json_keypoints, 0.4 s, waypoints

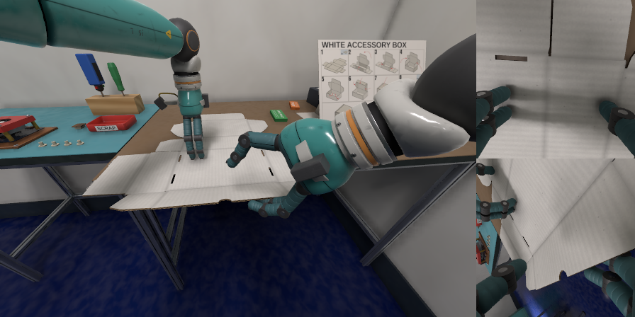R 383 -44 862, 42 60 -68, -49 -48 -73, 63, tips 0 -39 145, 12 44 147, -12 38 147. L 598 63 819, -1 -1 -100, 100 1 -1, 92, tips 0 54 146, 12 -54 147, -12 -54 147. Base. Head -6 35. Camera 192 -9 1042, 82 -8 -57, -10 -99 0
{"right": {"points": [333.3, -116.5, 943.7, 403.2, -23.9, 892.1, 363.1, -64.0, 832.0], "thumb": [0.0, -38.8, 145.4], "index": [11.5, 44.2, 146.9], "middle": [-11.5, 37.7, 146.8]}, "left": {"points": [599.1, 63.4, 938.9, 654.2, 63.4, 818.6, 542.7, 61.9, 819.2], "thumb": [0.0, 54.4, 146.0], "index": [11.5, -54.3, 146.7], "middle": [-11.5, -54.2, 146.8]}, "base": [0.0, 0.0, 0.000], "head": [-0.103, 0.610]}

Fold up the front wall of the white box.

{"right": {"points": [378.8, -98.5, 975.5, 443.1, -22.3, 900.9, 404.2, -57.9, 860.5], "thumb": [0.0, -39.3, 146.2], "index": [11.5, 32.3, 145.5], "middle": [-11.5, 38.0, 146.9]}, "left": {"points": [598.9, 65.2, 921.1, 655.8, 64.6, 800.4, 539.0, 63.1, 801.9], "thumb": [0.0, 61.4, 145.0], "index": [11.5, -53.8, 147.8], "middle": [-11.5, -53.8, 146.6]}, "base": [0.1, -0.4, 0.000]}
